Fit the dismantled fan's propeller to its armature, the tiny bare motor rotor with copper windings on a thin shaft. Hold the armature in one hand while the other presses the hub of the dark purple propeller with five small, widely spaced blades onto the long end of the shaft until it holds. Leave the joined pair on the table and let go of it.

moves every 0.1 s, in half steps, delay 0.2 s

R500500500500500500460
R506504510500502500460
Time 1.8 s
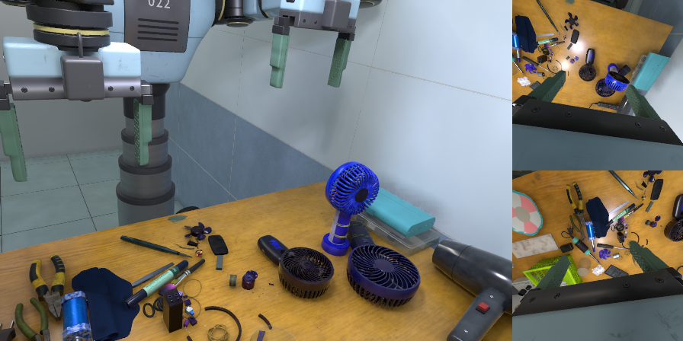C525 R459548336500600500583500556110e387501352 L524527387499600500583501555110e553483455

R517512523500504500460
R530524544500506500460
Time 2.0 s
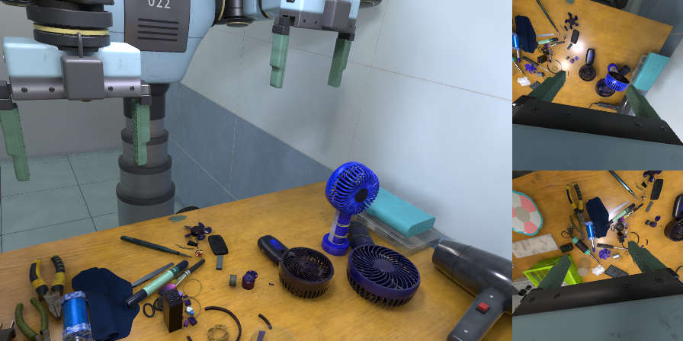C525 R459548336500600500583500555099e387501352 L524527387499600500583501555110e553483455

R544532564500510500460
R554538575500512500463
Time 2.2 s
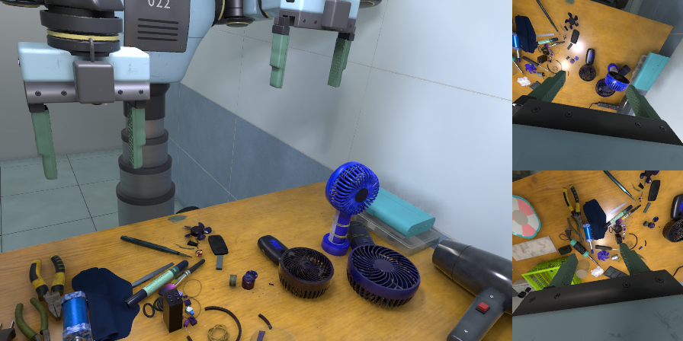C525 R462550339500600500584500554070e388501352 L524527387499600500583501555110e553483455

R559542580500512500500
R558546582500512498500
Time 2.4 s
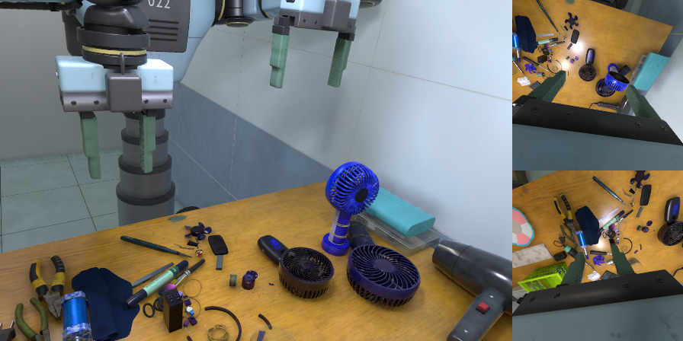C525 R467553347500600500586500550041e391503352 L524527387499600500583501555110e553483455

R554548581500514498500
R548560572500514500500
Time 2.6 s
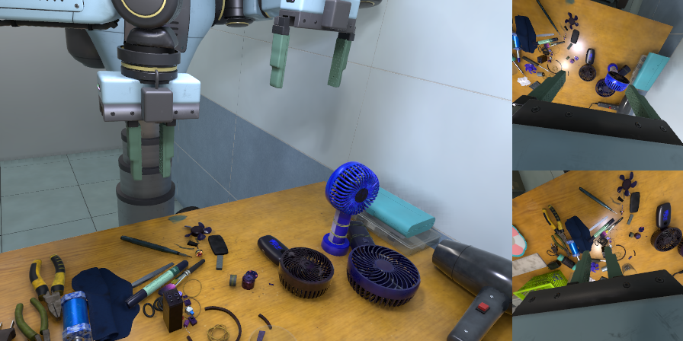C525 R474558356500600500589500546026e397506353 L524527387499600500583501555110e553483455

R542578558500512500500
R531590543500510500500
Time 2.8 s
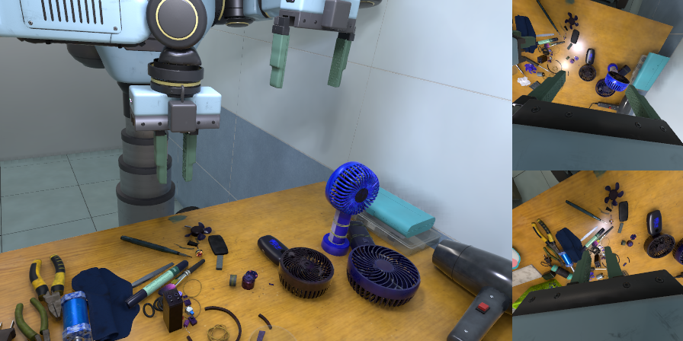C525 R478562363500600500590500543026e404509354 L524527387499600500583501555110e553483455

R520594529500510500500
R514582520500508498500
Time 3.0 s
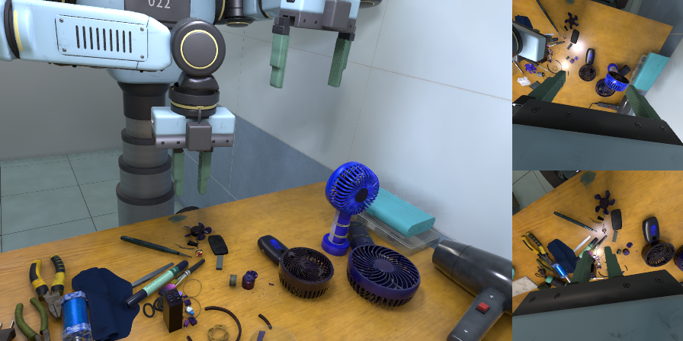C525 R483570369500600500592500538026e409513356 L524527387499600500583501555110e553483455

R509560513500504498500
R504534507500502500500
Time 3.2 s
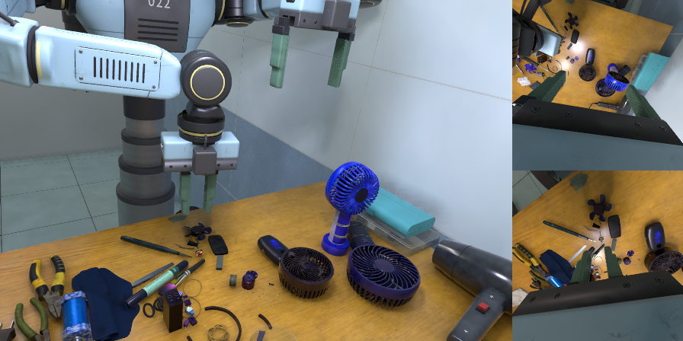C525 R485583373499600500594501534026e412519358 L524527387499600500583501555110e553483455

R503512503500502500500
hold
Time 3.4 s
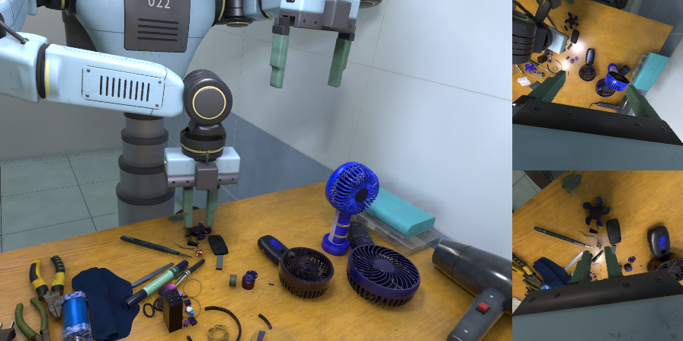C525 R486589374500600500594500533026e413522359 L524527387499600500583501555110e553483455

R500500500
R498500500500500500484
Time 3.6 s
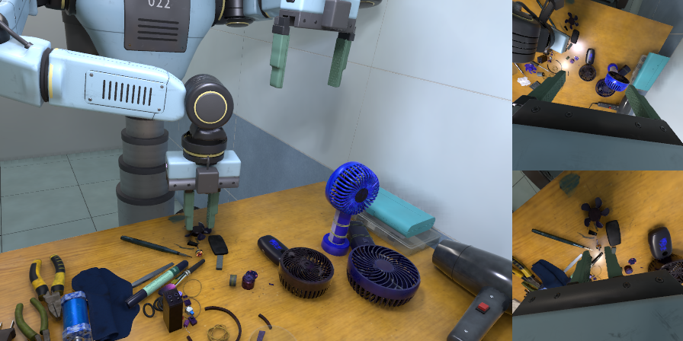C525 R486590375500600500595500532026e414523360 L524527387499600500583501555110e553483455

R501508494
R506522483
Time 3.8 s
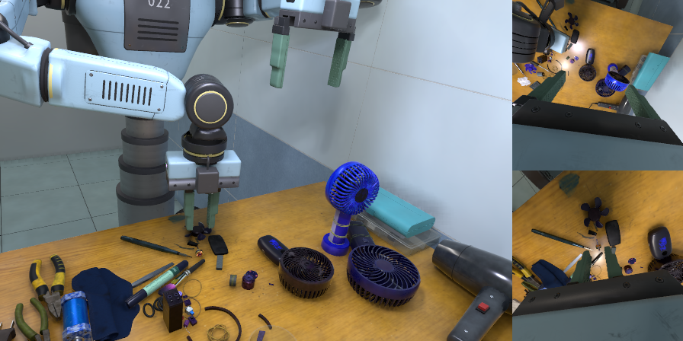C525 R486590375500600500595500532026e414523360 L524527387499600500583501555110e553483455

R508536475
R509544471500502500500
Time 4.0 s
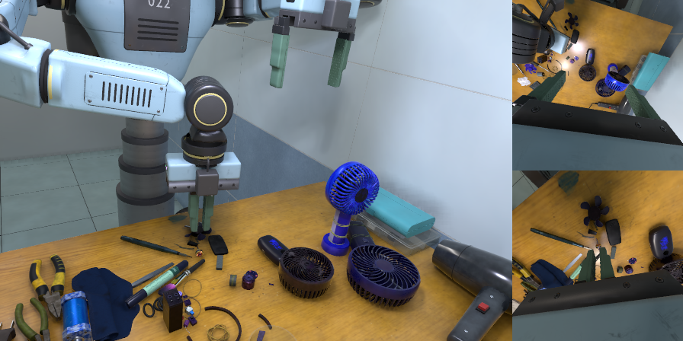C525 R487591374500600500595500532010e414524360 L524527387499600500583501555110e553483455

R508540477
R505532487
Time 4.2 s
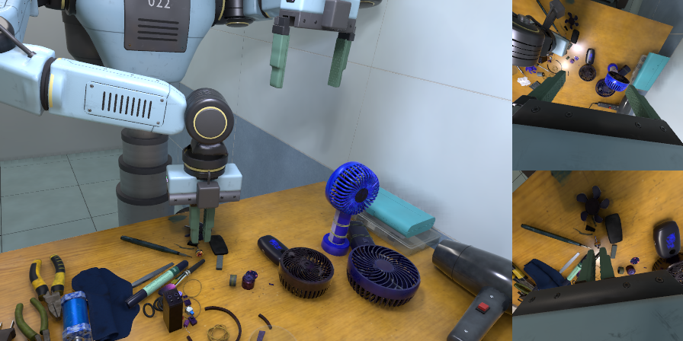C525 R487594371500600500595500532010e415525361 L524527387499600500583501555110e553483455

R500520500
R498510510
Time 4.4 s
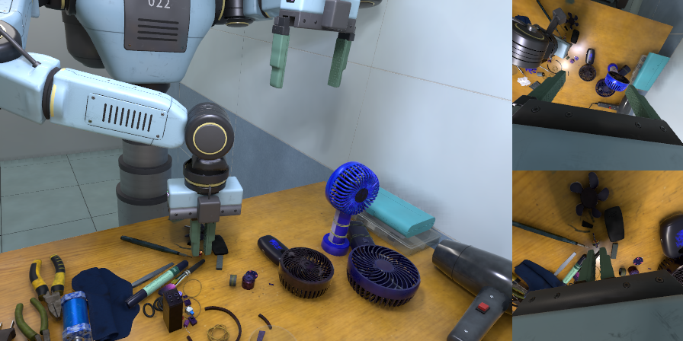C525 R489599368500600500595500531010e416527362 L524527387499600500583501555110e553483455

R497506512
R497510512
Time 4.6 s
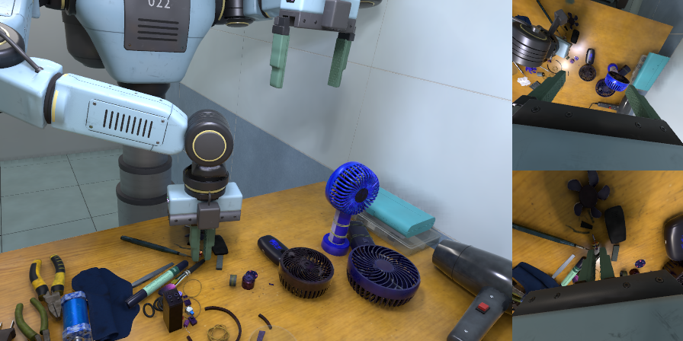C525 R488601369500600500595500531010e416528362 L524527387499600500583501555110e553483455

R498508508
hold
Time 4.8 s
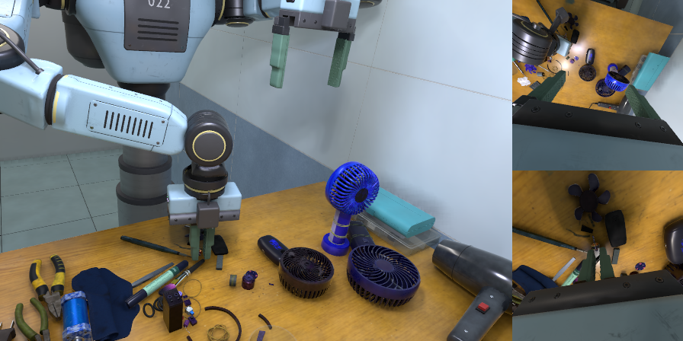C525 R488602370500600500595500531010e416529363 L524527387499600500583501555110e553483455

R500500502
R500500502500500500491
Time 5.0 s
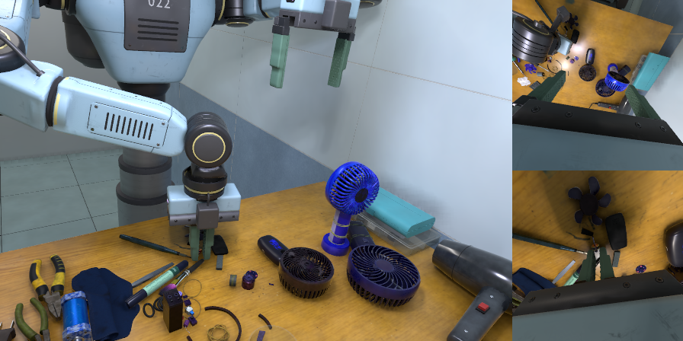C525 R488603371500600500595500531010e416529363 L524527387499600500583501555110e553483455

hold
hold
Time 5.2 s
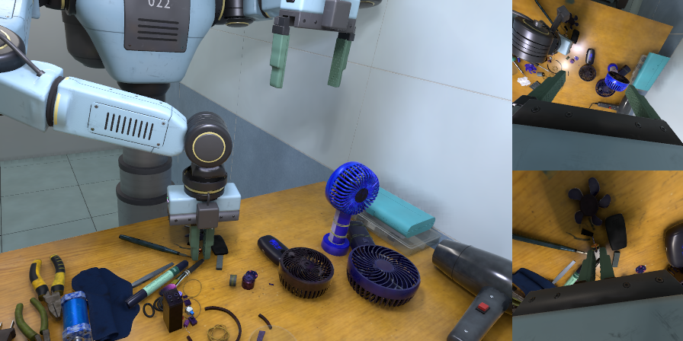C525 R488603371500600500595500531009e416529363 L524527387499600500583501555110e553483455

hold
hold
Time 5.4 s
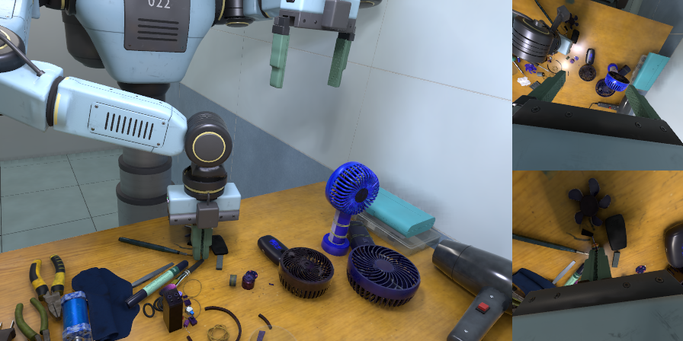C525 R488603371500600500595500531003e416529363 L524527387499600500583501555110e553483455

hold
R498486500500502500500
R496470499500506500500
R493460494500516500500
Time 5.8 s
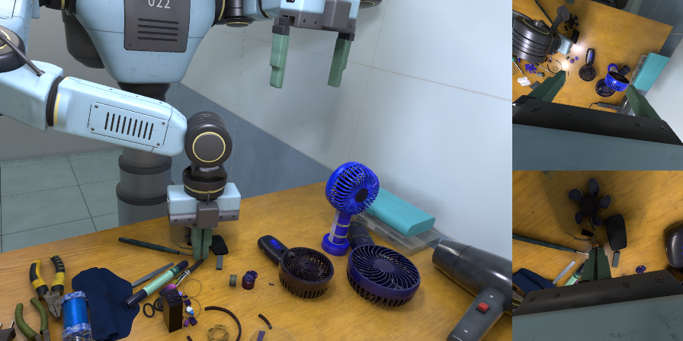C525 R488603371500600500595500531003e416529363 L524527387499600500583501555110e553483455

R488460491500528500500 L498502500500500500460
R484464490500534500500 L490512500500498500460
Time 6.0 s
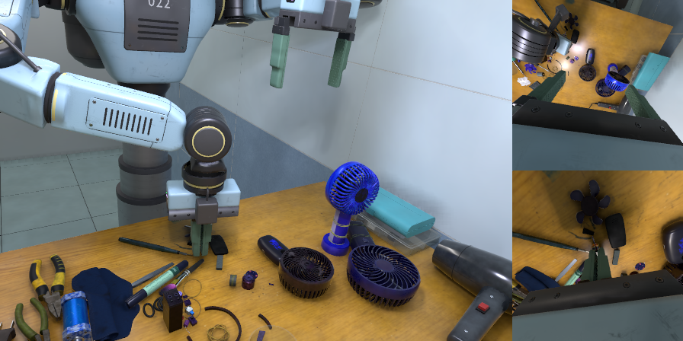C525 R487600371500600500596500529003e415528362 L524527387499600500583501555110e553483455

R478468488502536499500 L477526501500496500463
R478472488510534494500 L462546503500494500500
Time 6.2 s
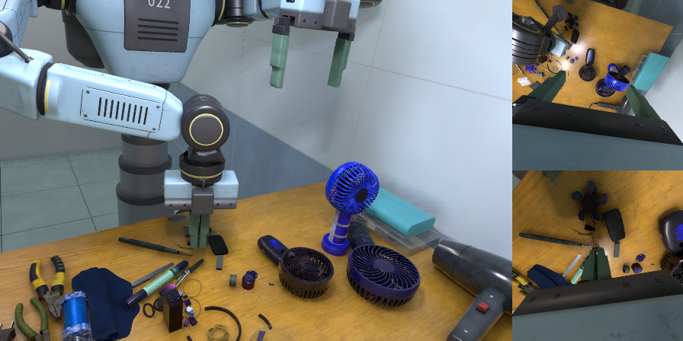C525 R486595370500600500598500519003e413526361 L524527387499600500583501555103e553483455

R479480487517530490500 L450562504500492500500
R477486486520528486500 L442570502500490500500
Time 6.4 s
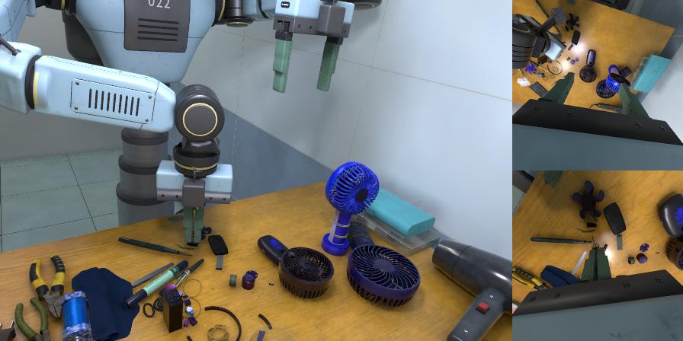C525 R484592369501600501600499506003e410525359 L521529387499600500582501557074e553484454

R475488486522526487500 L437574503500490500500
R475490486522526487500 L437576503500490500500e485528476
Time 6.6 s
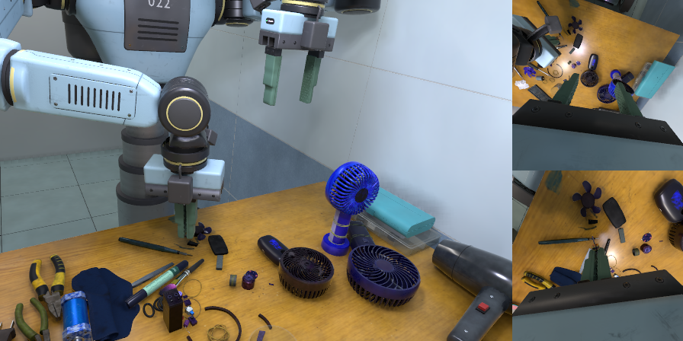C525 R482590368503600504600497497003e405525358 L518534387499600500581501558066e552487453

R475490486520528486500 L439576504500490500500
R475490486520528486500 L439574504500490500500
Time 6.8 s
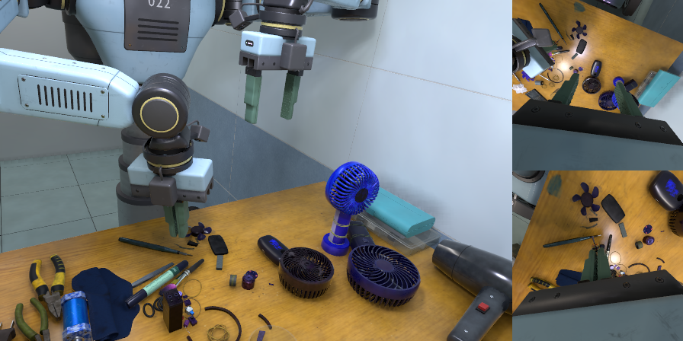C525 R480588366509599511599492486003e399526357 L511542387500600500579500562066e551491450

R475490484522528487500 L437576503500490500500
R471494483523528491500 L444580503498490500500
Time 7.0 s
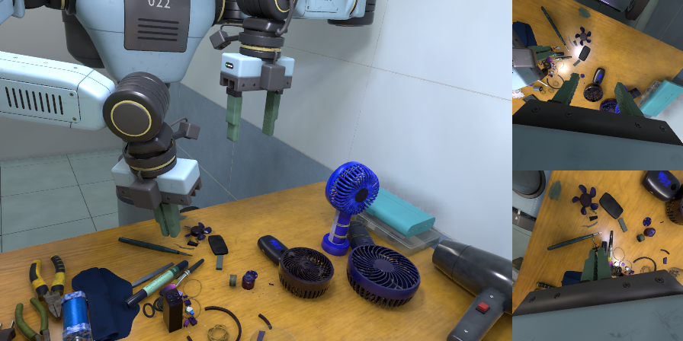C525 R476587364517597519595488472003e392526357 L503553388500600500576500565066e549493447

R468496480522528495500 L452584503498490500500
R466498479522528495500 L462588503500490502500e476544480
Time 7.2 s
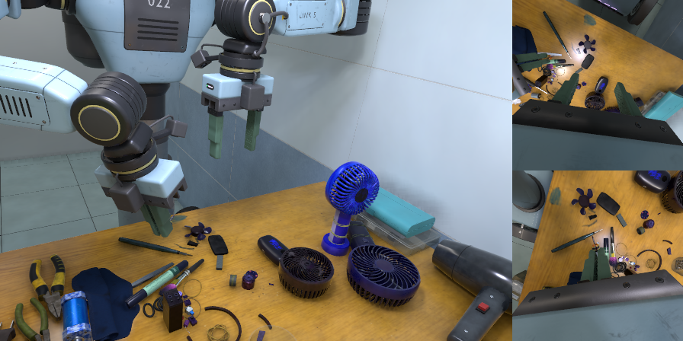C525 R474586363523594523592487464003e386527357 L498559388500600500574500568066e546498443

R464500479524528496500 L469592501500492502500
R464500479523526497500 L475588500500492500500
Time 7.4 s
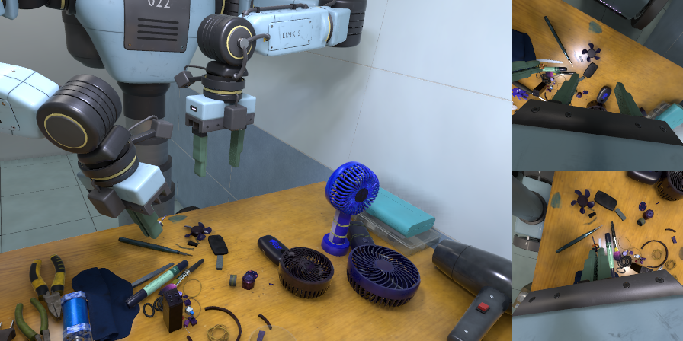C525 R471585361529591529587488453003e380528357 L492568388501600500571500570066e543503440

R468500480521524499500 L479582501500494500500
R477500484517520498500 L487564501500496500500
